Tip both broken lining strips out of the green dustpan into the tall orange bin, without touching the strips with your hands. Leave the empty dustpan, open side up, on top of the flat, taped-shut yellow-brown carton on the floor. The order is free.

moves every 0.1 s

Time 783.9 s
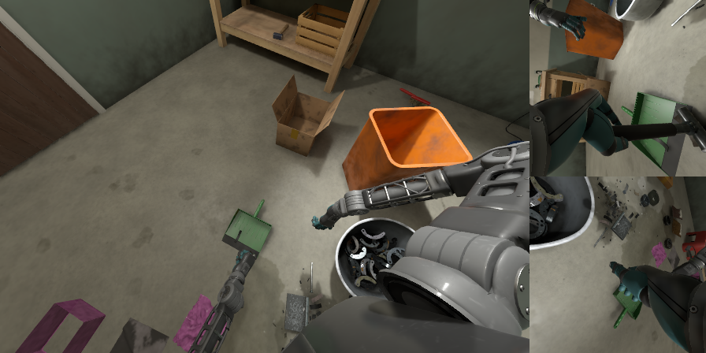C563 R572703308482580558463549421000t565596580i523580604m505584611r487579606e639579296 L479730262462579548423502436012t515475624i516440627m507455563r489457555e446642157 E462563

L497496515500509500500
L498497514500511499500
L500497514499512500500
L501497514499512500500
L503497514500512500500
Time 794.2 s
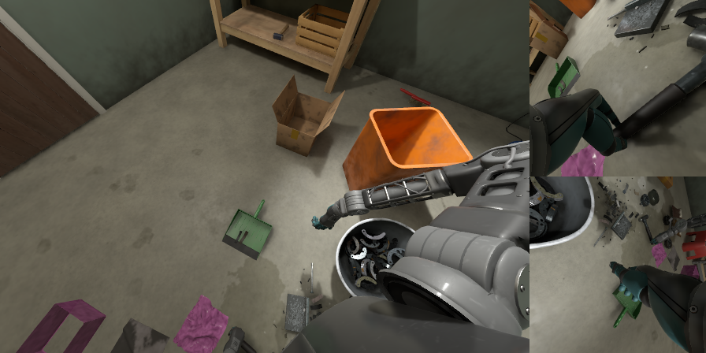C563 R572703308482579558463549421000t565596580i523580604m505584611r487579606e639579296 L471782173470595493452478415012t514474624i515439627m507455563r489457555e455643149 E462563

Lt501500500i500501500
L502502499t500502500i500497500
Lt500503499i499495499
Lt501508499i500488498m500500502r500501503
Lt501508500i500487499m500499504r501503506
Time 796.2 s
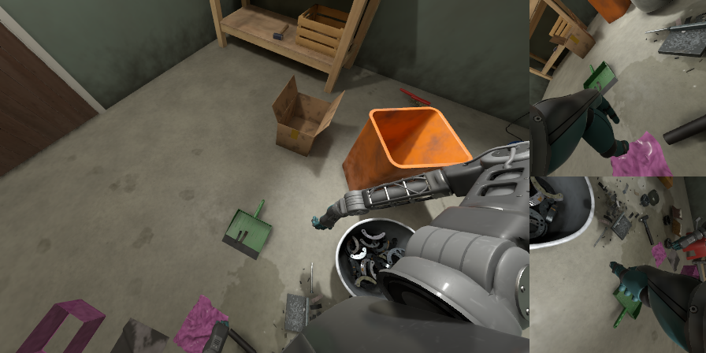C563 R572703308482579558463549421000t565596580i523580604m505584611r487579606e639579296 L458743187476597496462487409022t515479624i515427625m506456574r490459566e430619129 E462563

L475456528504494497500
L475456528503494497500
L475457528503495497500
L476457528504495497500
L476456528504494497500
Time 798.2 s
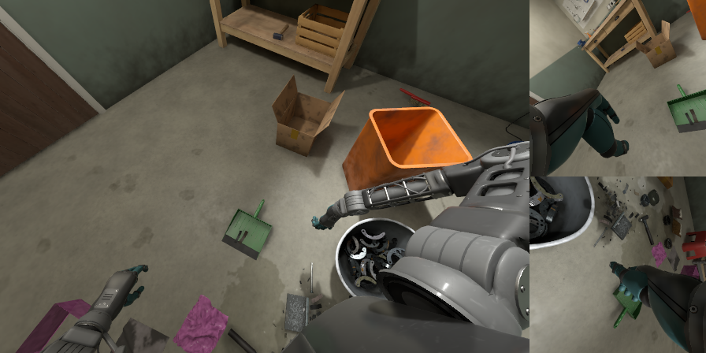C563 R572703308482579558463549421000t565596580i523580604m505584611r487579606e639579296 L412655240491598516498515401022t515479624i515427625m506456574r490459566e409573126 E462563

L490479512
L495488507501499499500
hold
L499499501
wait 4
L501501499
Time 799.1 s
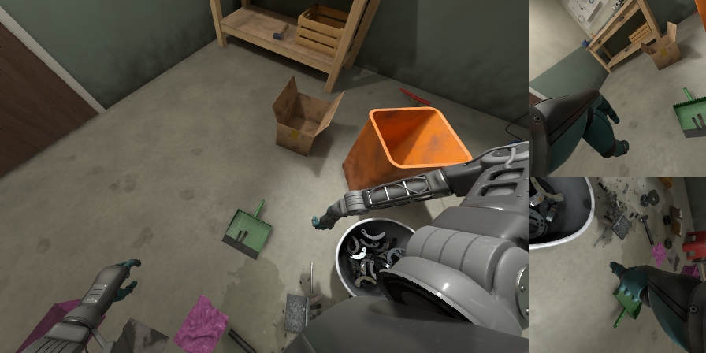C563 R572703308482579558463549421000t565596580i523580604m505584611r487579606e639579296 L410650242491598517500517401022t515479624i515427625m506456574r490459566e409573127 E462563

hold
hold
hold
hold
B500498506
B501494517
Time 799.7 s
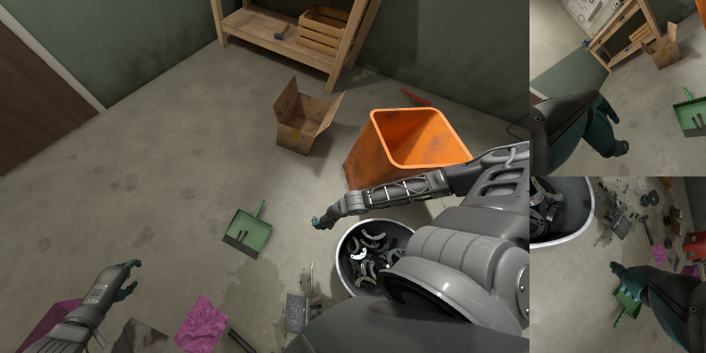C563 R572703308482579558463549421000t565596580i523580604m505584611r487579606e640579295 L410650242491598517499517401022t515479624i515427625m506456574r490459566e408573127 E462563

B503490531
B504486543
B505482554
B505477563
B504474572
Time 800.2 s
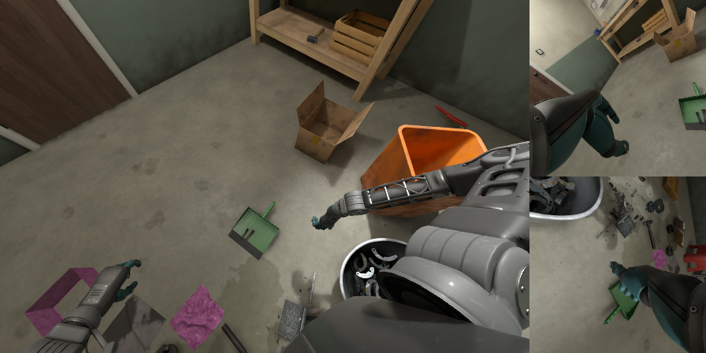C563 R572703308482579558463549421000t565596580i523580604m505584611r487579606e641579292 L410650242491598517500517401022t515479624i515427625m506456574r490459566e406573129 E462563

B503472578
B503471582
B501470583
B499470583
B497471581
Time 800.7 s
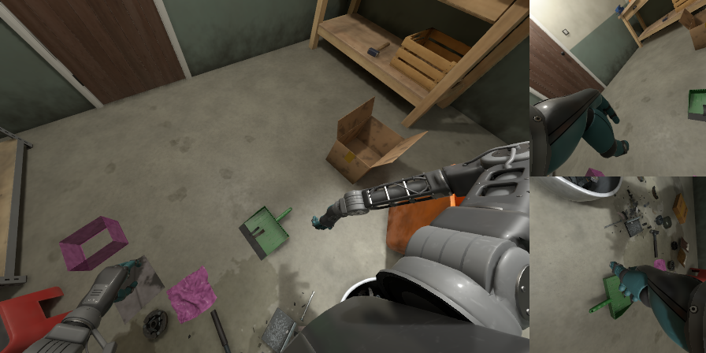C563 R572703308482579558463549421000t565596580i523580604m505584611r487579606e641579292 L410650242491598517500517401022t515479624i515427625m506456574r490459566e406573129 E462563

B496472577
B495475571
B494479562
B494484552
B495487540
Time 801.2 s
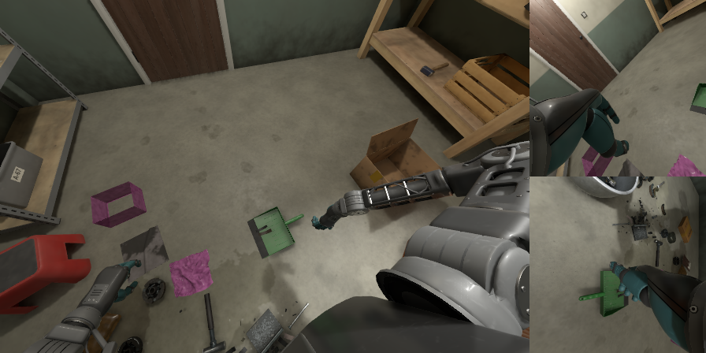C563 R572703308482580558463549421000t565596580i523580604m505584611r487579606e640579294 L410651242491598517500517401022t515479624i515427625m506456574r490459566e407573128 E462563

B497491528
B498495515
B499498508
B498496512
B496492524
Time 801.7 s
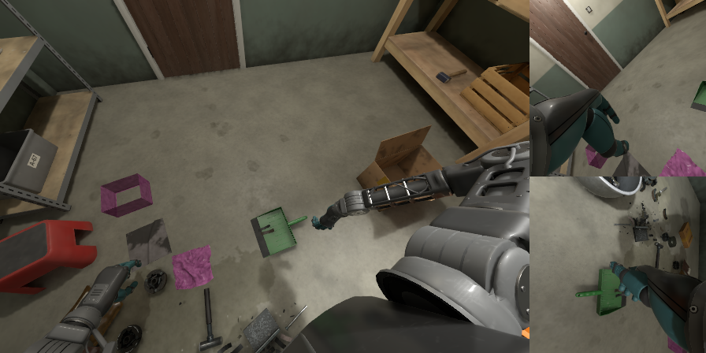C563 R572703308482579558463549421000t565596580i523580604m505584611r487579606e640579295 L410650242491598517499517401022t515479624i515427625m506456574r490459566e408573128 E462563

B494488538
B492484551
B489480561
B486478570
B484476576
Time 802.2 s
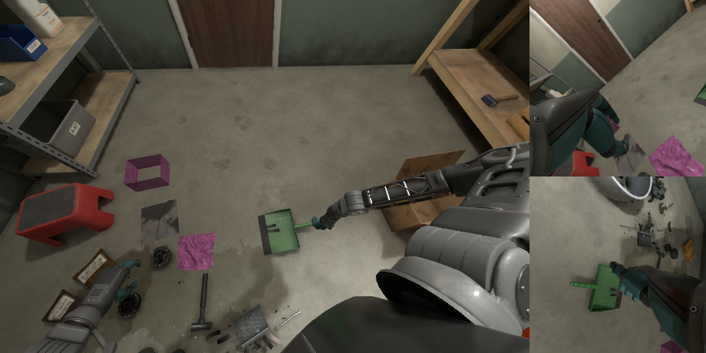C563 R572703308482579558463549421000t565596580i523580604m505584611r487579606e640579293 L410650242491598517500517401022t515479624i515427625m506456574r490459566e406573130 E462563

B483476581
B481476583
B479477583
B478479581
B478482577
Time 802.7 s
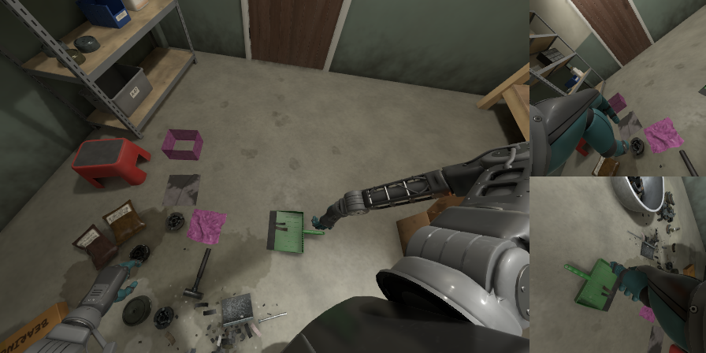C563 R572703308482579558463549421000t565596580i523580604m505584611r487579606e640579293 L410651242491598517500517401022t515479624i515427625m506456574r490459566e406573130 E462563

B480485570
B482487562
B484490551
B487494540
B492496527
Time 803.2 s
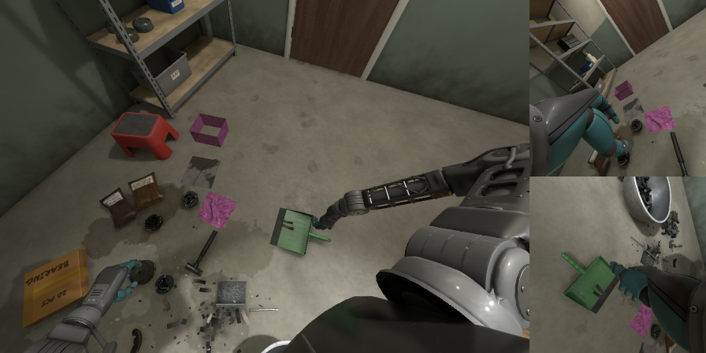C563 R572703308482580558463549421000t565596580i523580604m505584611r487579606e639579295 L410651242491598517500517401022t515479624i515427625m506456574r490459566e408573128 E462563

B496498514
hold
hold
hold
hold
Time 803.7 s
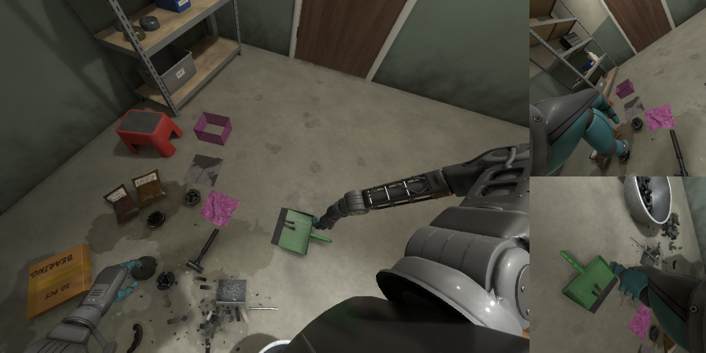C563 R572703308482579558463549421000t565596580i523580604m505584611r487579606e639579296 L410651242491598517499517401022t515479624i515427625m506456574r490459566e409573127 E462563

hold
hold
hold
R503504499500500499500
R506511496500501497500
R510520492499501495500
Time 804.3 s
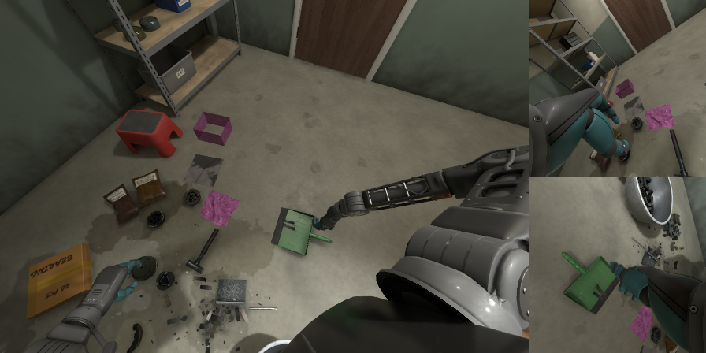C563 R573705307484580558464550421000t565596580i523580604m505584611r487579606e640581294 L410650242491598517500517401022t515479624i515427625m506456574r490459566e409573126 E462563

R513529487499501493500
R517537484499502491500
R520542482499502490500
R521544481498502489500
R521545482498502489500
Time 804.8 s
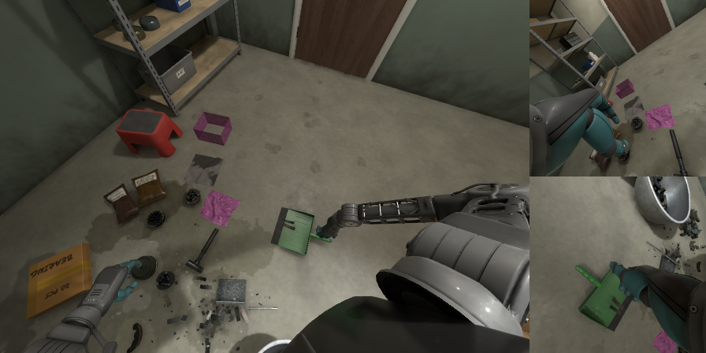C563 R582723299498582557470553421000t565596580i523580604m505584611r487579606e642599281 L410650242491598517500517401022t515479624i515427625m506456574r490459566e409573127 E462563

R520546483499503489500
R520547483499503489500e486539472
R519547482499503490500e483538473
R518546483499502491500e480535477
R517542485500502491500
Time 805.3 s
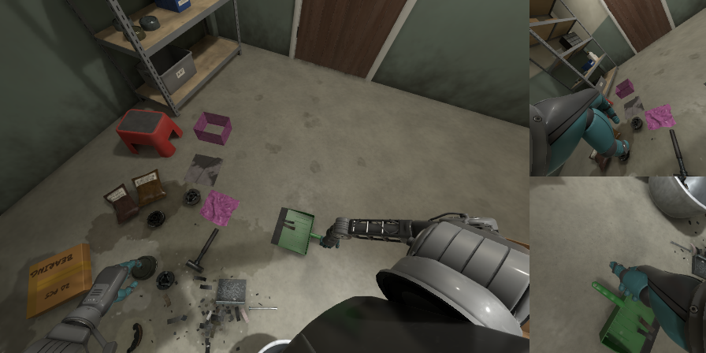C563 R593747291515582555476557421000t565596580i523580604m505584611r487579606e634619268 L410650242491598517500517401022t515479624i515427625m506456574r490459566e409573127 E462563

R514536489500502492500
R510527492500502495500
R507517495499501497500
R504508497
R502502500500500499500
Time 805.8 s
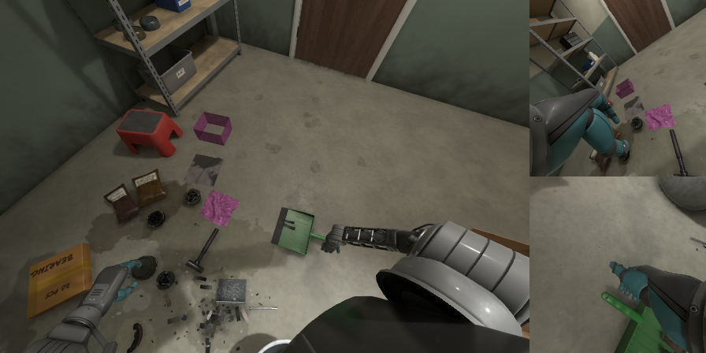C563 R598759287523581554480558421000t565596580i523580604m505584611r487579606e627627263 L410651242491598517500517401022t515479624i515427625m506456574r490459566e409573127 E462563

hold
R500500500
hold
R500502500
R500504500
R501509500
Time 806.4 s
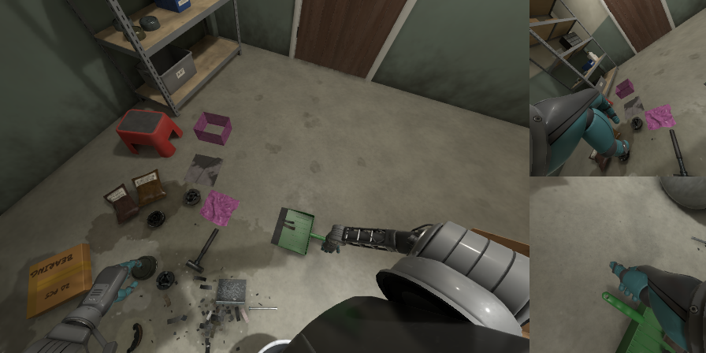C563 R598760287523581554480559422000t565596580i523580604m505584611r487579606e626628263 L410651242491598517500517401022t515479624i515427625m506456574r490459566e409573127 E462563

R501516499
R501522499
R501526499500501500500
R502528499
R502529499
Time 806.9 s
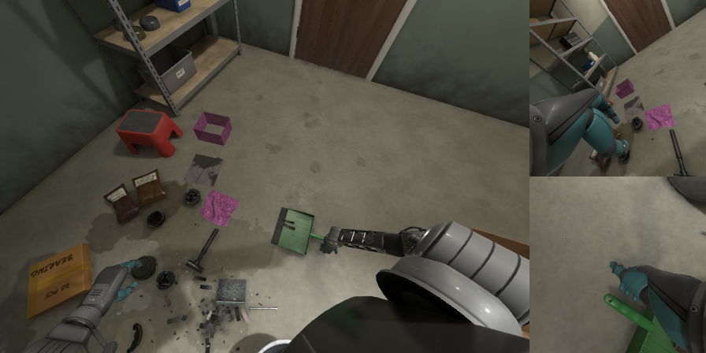C563 R599771286524581554479559422000t565596580i523580604m505584611r487579606e618635262 L410651242491598517500517401022t515479624i515427625m506456574r490459566e409573127 E462563

R502526500
R502523502
R503518505
R504512509
R505506513
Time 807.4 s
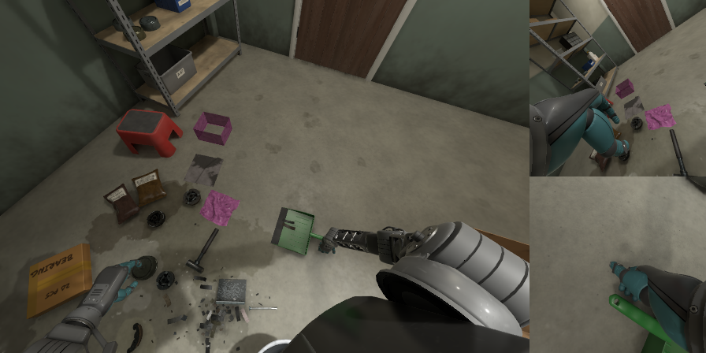C563 R601781288523580555479559422000t565596580i523580604m505584611r487579606e604642264 L410651242491598517500517401022t515479624i515427625m506456574r490459566e409573127 E462563

R506502515
R507501518500500500500
R508501520
R507501519m499497501
R505501514
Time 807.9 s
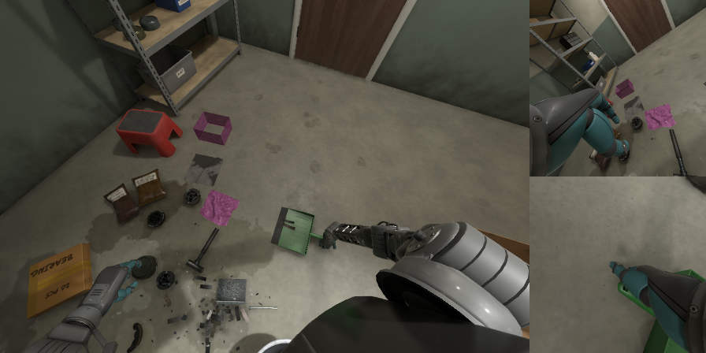C563 R603782294523582553479557421000t565596580i523580604m505585611r487579606e601642268 L410651242491598517500517401022t515479624i515427625m506456574r490459566e409573127 E462563

R502501506
Rm500498501
hold
hold
hold
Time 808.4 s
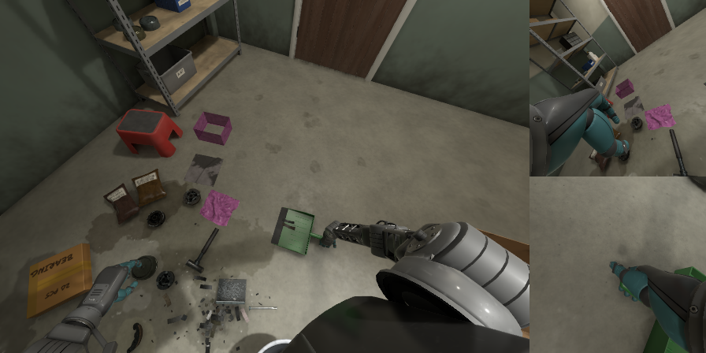C563 R603782295523581553479558421000t565596580i523580604m505583611r487579606e600642269 L410651242491598517500517401022t515479624i515427625m506456574r490459566e409573127 E462563

Ri499487493r500486492
R501500503m500500499
Ri499488492r501487492
Ri500490491r501489490
Ri500491491r500500501
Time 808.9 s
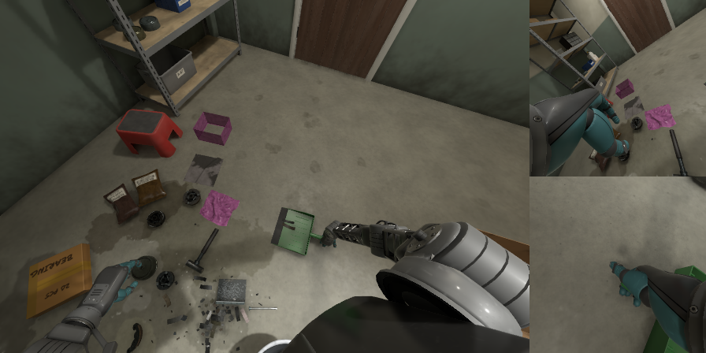C563 R603781296523581554479558421000t565596580i522564594m505583610r488561595e600642269 L410651242491598517500517401022t515479624i515427625m506456574r490459566e409573127 E462563

Ri500492490
Ri500499499m500494496r500499499
Ri500499498m500493496r500497498
Rt499500500i500498498m500493496r500497497
Rm500493496r500497496
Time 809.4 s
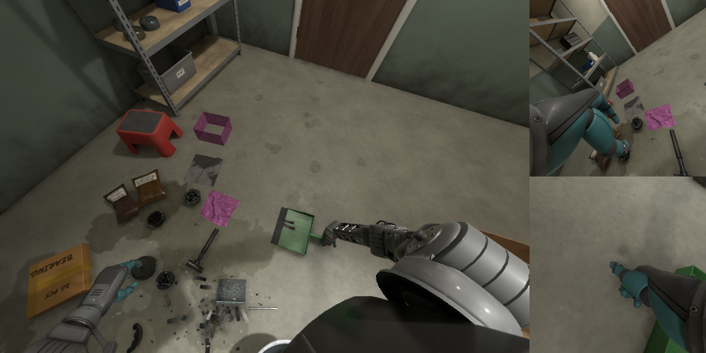C563 R603782296523581554479559422000t564596580i522558587m505576606r488560595e600642268 L410651242491598517500517401022t515479624i515427625m506456574r490459566e409573127 E462563

Ri500497496m500492495r500496496
Rt498501499i500497496m500492495r500496495
Rt497502499i500498496m500493495r500496495
Rt496502499i500498496
Rt496502499m500497497
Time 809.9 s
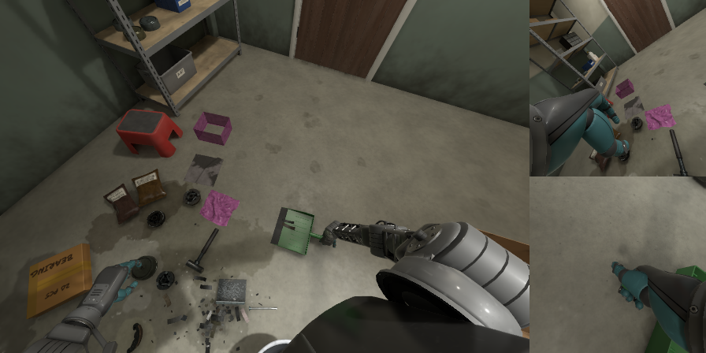C563 R603782296523581554479559422000t561598579i522554581m505565598r488554588e600642268 L410651242491598517500517401022t515479624i515427625m506456574r490459566e409573127 E462563

Rt496502499m500498498r500499498
Rt496501499i500499498m500498498
Rm500498498
Rt497501500r500499498
Rt498501500i500499498m500498498
hold
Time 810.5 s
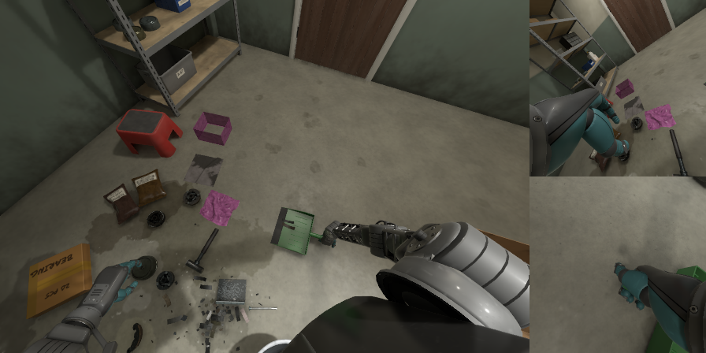C563 R603782296523581554479559422000t554600578i522551579m505561595r487553586e600642269 L410651242491598517500517401022t515479624i515427625m506456574r490459566e409573127 E462563

Rm500497497r501499497
Ri500499498m500497496
Ri500499497m500497496r500498497
Rm500497496r500498496
Ri500499497m500497495r500498496
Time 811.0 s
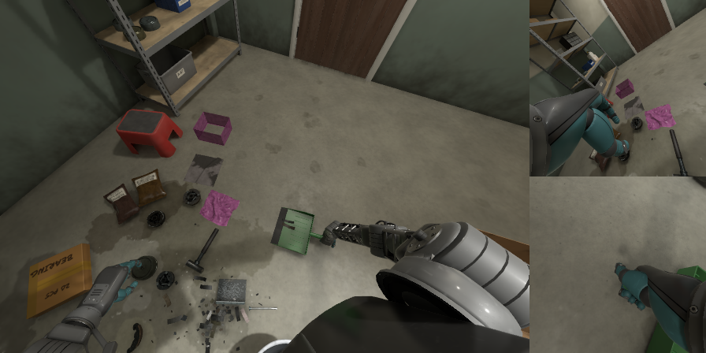C563 R603782296523581554479559422000t554600578i522550576m505557589r488551583e600642268 L410651242491598517500517401022t515479624i515427625m506456574r490459566e409573127 E462563

hold
Ri500499498r500499498
Rm500499497r500499498
Ri500500498m500499497r500499498
Rm500499497r500499497
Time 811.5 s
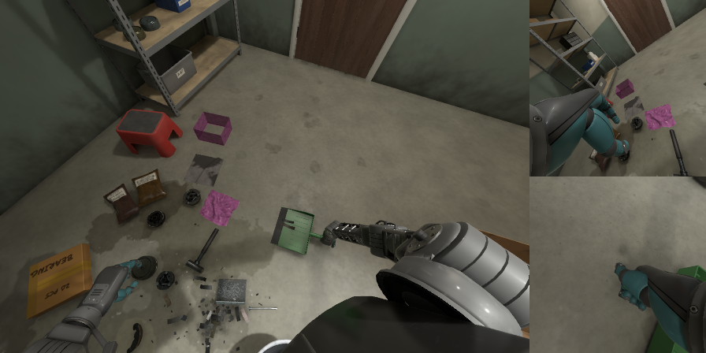C563 R603782296523581554479559422000t554600578i522548574m505554584r488550580e600642269 L410651242491598517500517401022t515479624i515427625m506456574r490459566e409573127 E462563

Ri500499497m500499497
Ri500500498m500499496r500499497
Ri500500497m500499496r500499497
Ri500500497m500499496r500499497
Rm500499496r500499497
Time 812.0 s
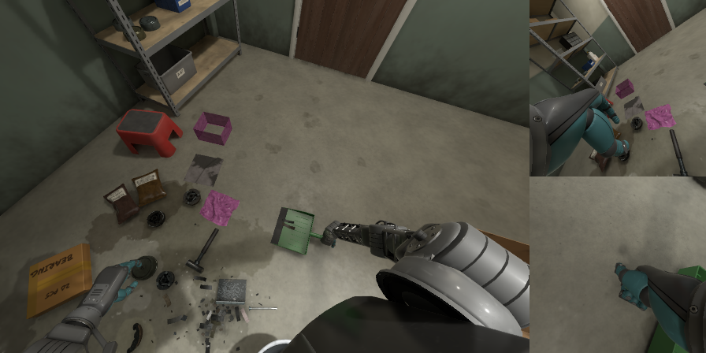C563 R603782296523581554479558422000t554600578i522547571m505551580r488549577e600642269 L410651242491598517500517401022t515479624i515427625m506456574r490459566e409573127 E462563

Ri500500496m500499496r500499496
Rt503499500m500499496
Rt506498501i501500496m500499496
Rt508497501m500499496r500499497
Rt507496501i500500496m500499496
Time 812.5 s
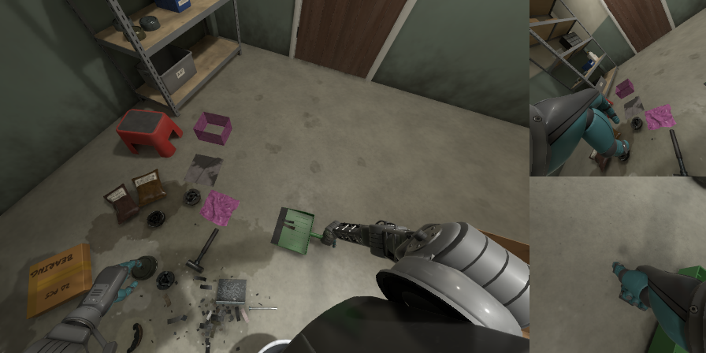C563 R603782296523581554479558421000t561598579i523545569m505549576r488548576e600642269 L410651242491598517500517401022t515479624i515427625m506456574r490459566e409573127 E462563

Ri500500496m500499496r500499497
Rm500499496r500499497
Rt498501500i500500496m500499496r500499497
Rt495503500m500499496r500499497
Rt493503499i500500496m500500496r500499496
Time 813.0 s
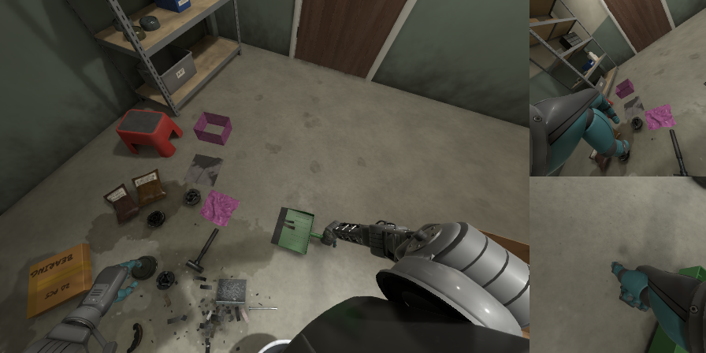C563 R603782296523581554479558421000t561597579i522543567m505546573r488547574e600642269 L410651242491598517500517401022t515479624i515427625m506456574r490459566e409573127 E462563

Rm500500496
Rt499500500i500500496m500500496
Rt504499501m500500496
Rt507497501i500500496m500500496r500499496
Rm500500496
Ri501501496m500500496
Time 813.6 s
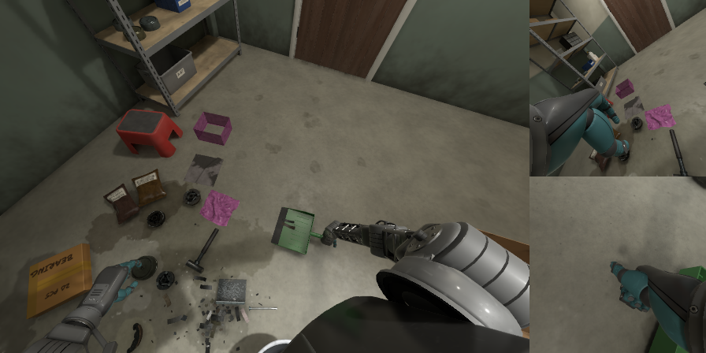C563 R603782296523581554480558421000t565595579i522541565m505544570r488545572e600642269 L410651242491598517500517401022t515479624i515427625m506456574r490459566e409573127 E462563

Ri501501496m500500496
Rm500500496r500499496
Ri500501496m501500496
Ri500501496m501500496
Ri500501496m500500495
Ri500501496r500500496
Ri500501496
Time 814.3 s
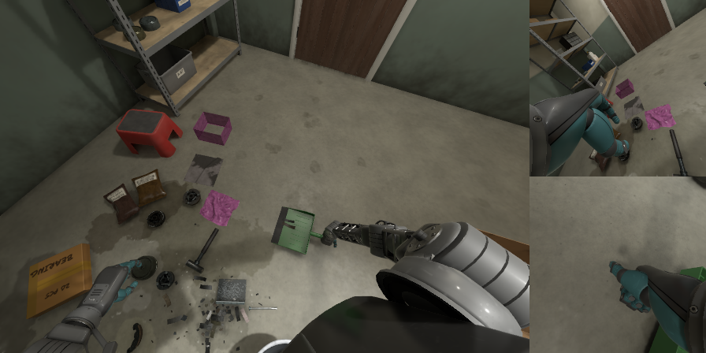C563 R603782296523581554480558421000t566595579i522540562m505542567r488544570e600642269 L410651242491598517500517401022t515479624i515427625m506456574r490459566e409573127 E462563

Ri500501496m500500495r500500496
Ri500501496
Rr500500496
Rm500500495
Rr500500496
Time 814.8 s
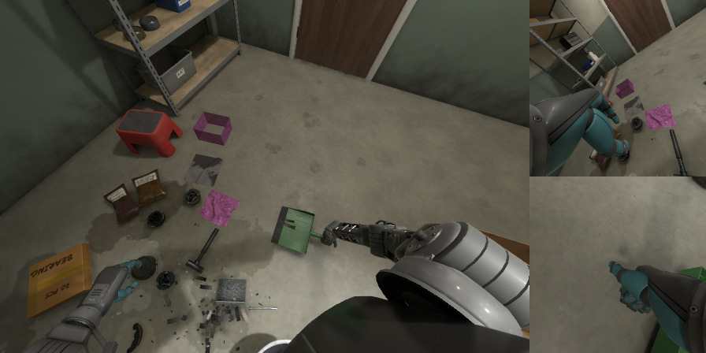C563 R603782296523581554480558421000t566594579i522539561m505540565r488543569e600642269 L410651242491598517500517401022t515479624i515427625m506456574r490459566e409573127 E462563

hold
Rm500501495
Rr500500496
hold
Rm500501495
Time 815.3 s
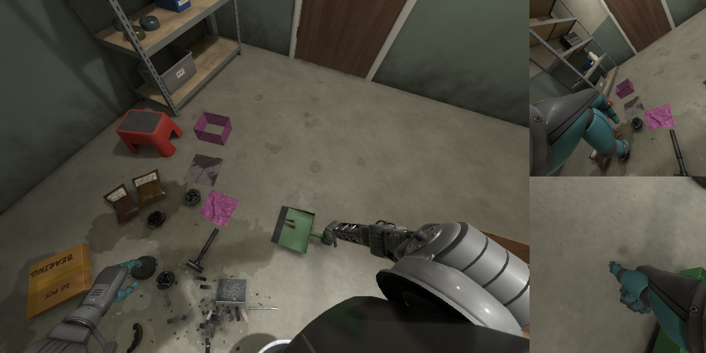C563 R603782296524581554480558421000t567594579i522539561m505539564r488542568e600642269 L410651242491598517500517401022t515479624i515427625m506456574r490459566e409573127 E462563

Rr500500496
R500498500
R499497500501501502500
R499494500501501504500
R499491501501500506500m500501495
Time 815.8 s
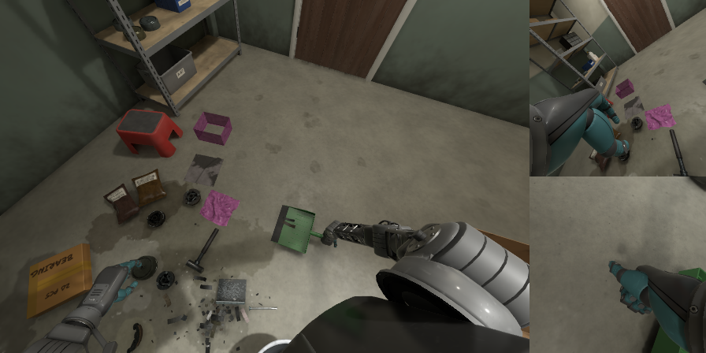C563 R603780296522581554478558422000t567594579i522539560m505539563r488542568e602641268 L410651242491598517499517401022t515479624i515427625m506456574r490459566e409573127 E462563

R499487500501500507500r500500496
R499483501502500508500
R498480500502500508500
R498477500502500508500
R497477499502500507500
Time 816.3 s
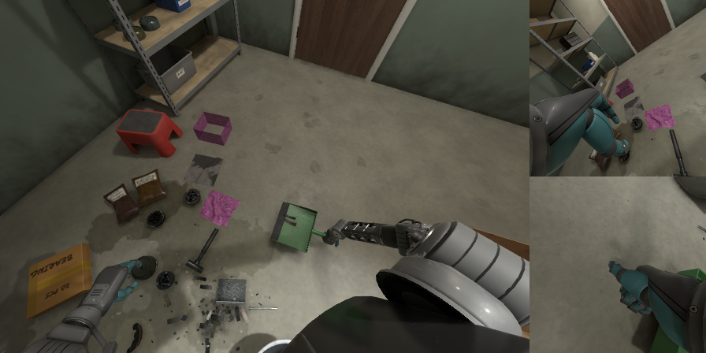C563 R602772296514582556472558423000t567594579i522539560m505538563r488541568e616634268 L410651242491598517499517401022t515479624i515427625m506456574r490459566e409573127 E462563

R498479500502500507500
R498483500
R499488500501499504500m500501495
R498493500
R499497499501500503500
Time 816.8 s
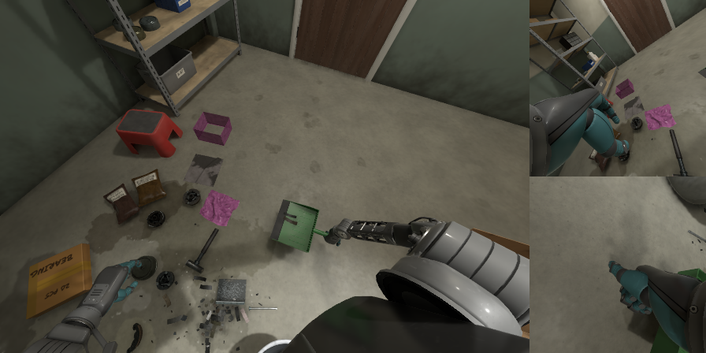C563 R601766296510581557470557424000t567594579i522538560m505538562r488541568e624628268 L410651242491598517500517401022t515479624i515427625m506456574r490459566e409573127 E462563

hold
hold
Ri501502498
R499498500500500503500
R498493502500499503500e506496499
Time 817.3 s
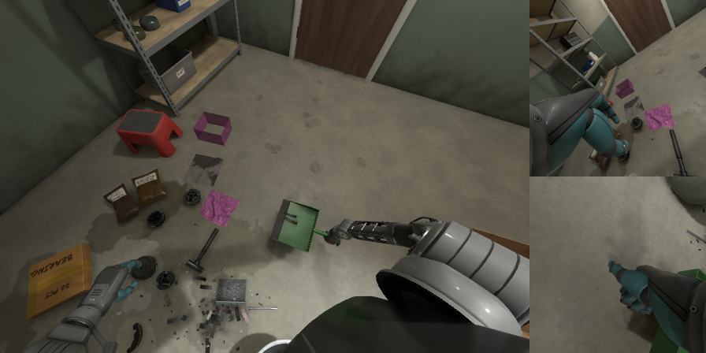C563 R601765296509581557468557424000t568594579i522538560m505538562r488541568e625628268 L410651242491598517500517401022t515479624i515427625m506456574r490459566e409573127 E462563

R497486504501498503500e511492499
R494475506501497503500e518483503
R492465509500496504500
R489454513500494505500
R488448515500493506500
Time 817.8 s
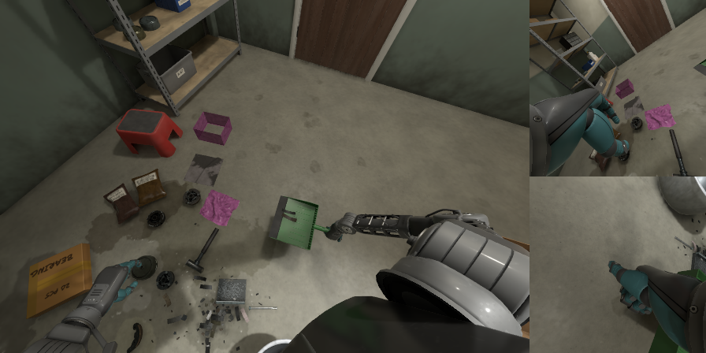C563 R597749301502581558472556422000t568594579i522538560m505538562r488541568e633618271 L410651242491598517499517401022t515479624i515427625m506456574r490459566e409573127 E462563

R487446515500493506500
R487446514500493505500e517456526
R485447514500493505500
R483447513500493505500
R479449513500492505500
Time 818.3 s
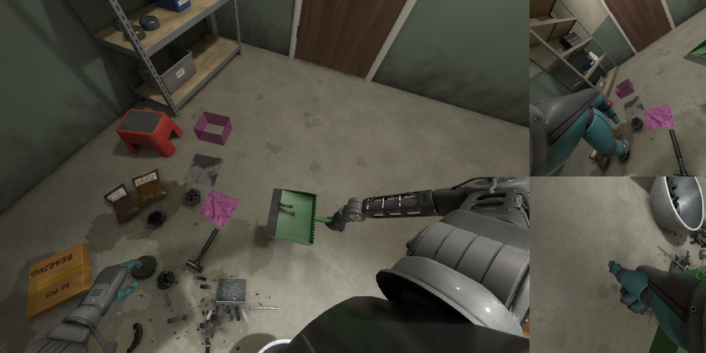C563 R589723308490581557478554419000t568594579i522538560m505538562r488541568e641596285 L410651242491598517500517401022t515479624i515427625m506456574r490459566e409573127 E462563

R475451513500491504500
R470454512500490503500
R467456511500489502500
R464457510500488502500
R464457510500488501500
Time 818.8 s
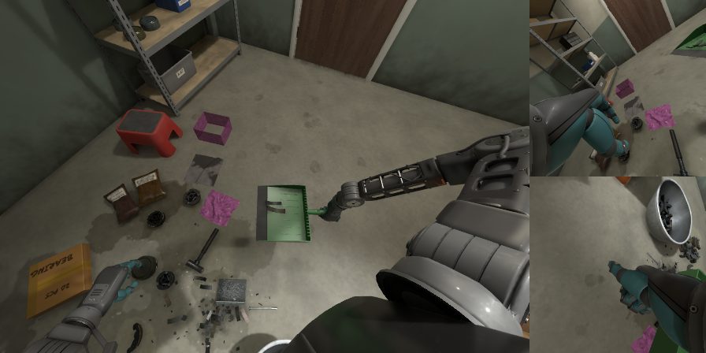C563 R573700314478581554493554416000t568594579i522538560m505538562r488541568e635576302 L410651242491598517500517401022t515479624i515427625m506456574r490459566e409573127 E462563

R464457511499489501500
R465458511499489502500
R464458511500489502500
R464458510500489502500
R463457511500489502500e494493503
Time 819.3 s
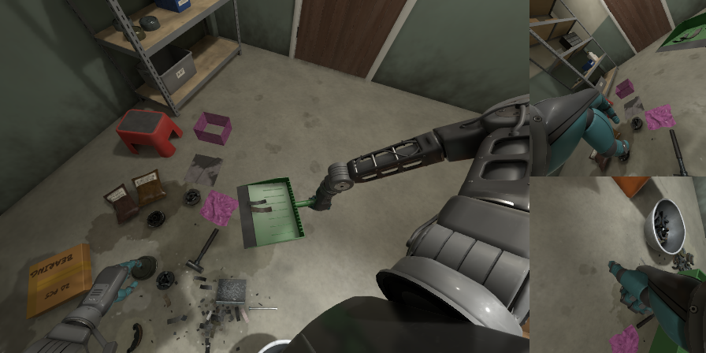C563 R555678319469581549509554416000t568594579i522538560m505538562r488541568e628564310 L410651242491598517500517401022t515479624i515427625m506456574r490459566e409573127 E462563

R464457511499488501500e495497503
R464458511499488501500e488489509
R465459510499489501500e477476516
R467462511500490502500e476476514
R471467510500492502500e482482509
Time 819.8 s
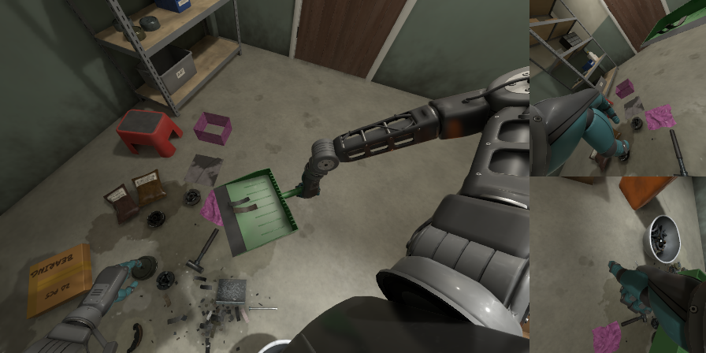C563 R537658324460581543525554420000t568594579i522538560m505538562r488541568e620555315 L410651242491598517500517401022t515479624i515427625m506456574r490459566e409573127 E462563

R480476506499494502500e487489505
R488485503499496502500e492495502
R494492502e497500500
Re500503499
Re502505500
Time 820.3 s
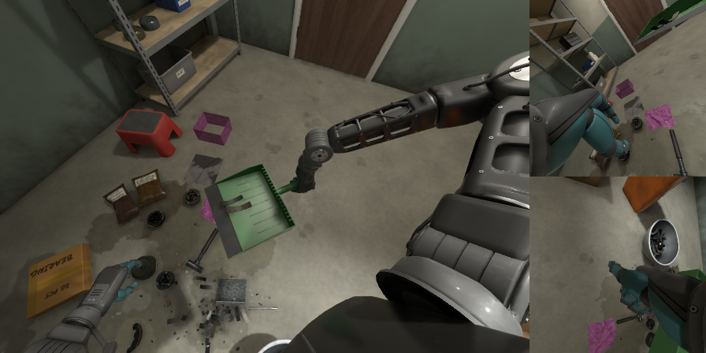C563 R532653325458581541528554421000t568594579i522538560m505538562r488541568e615550317 L410651242491598517500517401022t515479624i515427625m506456574r490459566e409573127 E462563

R500499500498500501500e502505499
Re503505499
hold
hold
B500500498
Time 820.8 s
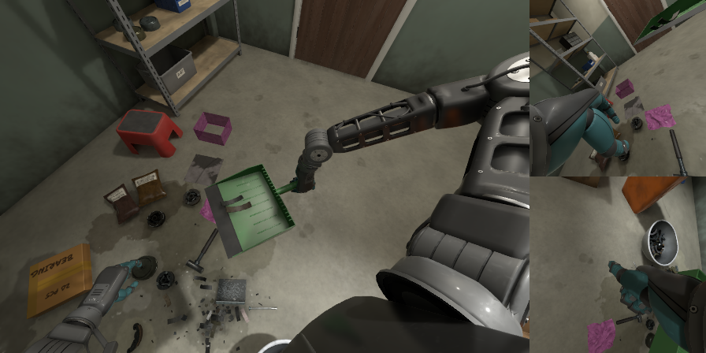C563 R532653325458582540528554420000t568594579i522538560m505538562r488541568e615551317 L410651242491598517500517401022t515479624i515427625m506456574r490459566e409573127 E462563

B500499492
B499499484
B498499474
B497499465
B496498456
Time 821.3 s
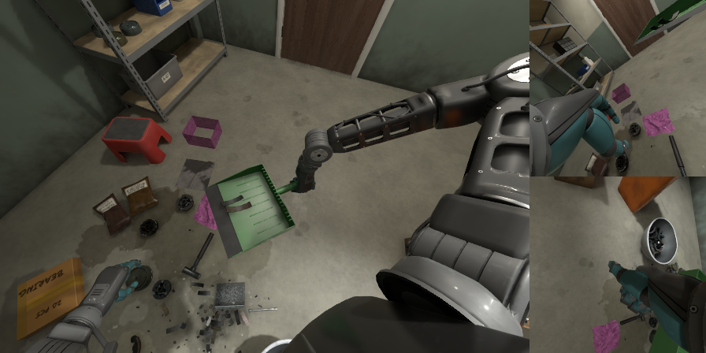C563 R532653325458582540528554420000t568594579i522538560m505538562r488541568e614551319 L410651242491598517499517401022t515479624i515427625m506456574r490459566e410573125 E462563

B496498448
B495497441
B495497434
B494496428
B494496423
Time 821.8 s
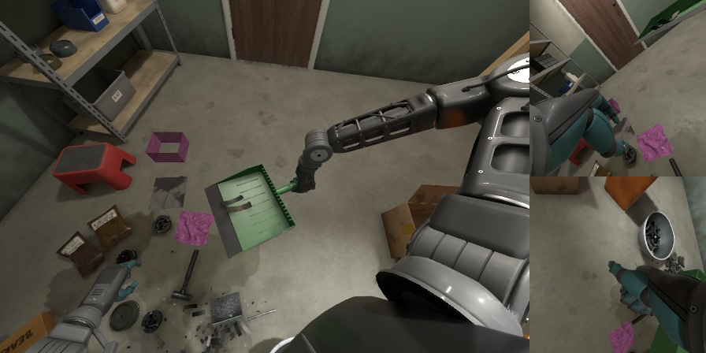C563 R532653325458581540528554420000t568594579i522538560m505538562r488541568e612551319 L410651242491598517499517401022t515479624i515427625m506456574r490459566e411573124 E462563

B494495419
B494494416
B494493413
B494493411
B494493410
